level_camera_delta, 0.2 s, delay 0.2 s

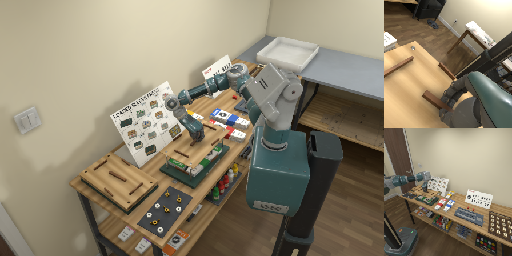R 17 914 1095, 5 100 0, 90 -5 -42, 7, tips 17 37 123, 24 59 125, 6 58 124, -10 43 56, -22 42 50. Base. Camera 1062, 0 61 79, 100 0 0

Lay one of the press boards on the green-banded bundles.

R499521500500500500493t501515494i499493497m500492496r500500500l500500500 B500500500
